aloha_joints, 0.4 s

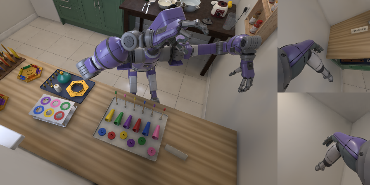R joints 153 40 -59 100 93 -24 28, 451 37 634, 38 87 -32, 14 29 95, 84, tips 15 -4 124, 24 93 126, 6 98 125, -10 40 66. L joints 135 91 -54 107 93 -98 16, 413 440 301, 0 0 -100, -100 0 0, 96, tips 15 12 123, 21 -106 124, 4 -106 125, -13 -107 122. Torso joints 267. Base. Camera 844 -236 944, -55 13 -83, 15 99 5
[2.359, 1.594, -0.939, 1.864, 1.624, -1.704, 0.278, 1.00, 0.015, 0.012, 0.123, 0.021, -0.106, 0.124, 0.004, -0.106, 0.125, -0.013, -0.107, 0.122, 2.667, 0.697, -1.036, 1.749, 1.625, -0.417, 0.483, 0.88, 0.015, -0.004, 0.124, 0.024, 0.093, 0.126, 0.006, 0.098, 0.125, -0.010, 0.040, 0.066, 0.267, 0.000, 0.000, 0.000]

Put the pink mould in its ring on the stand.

[2.360, 1.594, -0.937, 1.864, 1.624, -1.707, 0.277, 1.00, 0.015, 0.012, 0.123, 0.021, -0.106, 0.124, 0.004, -0.106, 0.125, -0.013, -0.107, 0.122, 2.483, 0.759, -0.990, 1.806, 1.880, -0.570, 0.261, 0.58, 0.015, 0.010, 0.124, 0.024, 0.083, 0.126, 0.006, 0.080, 0.125, -0.010, 0.040, 0.066, 0.266, 0.000, 0.000, 0.000]
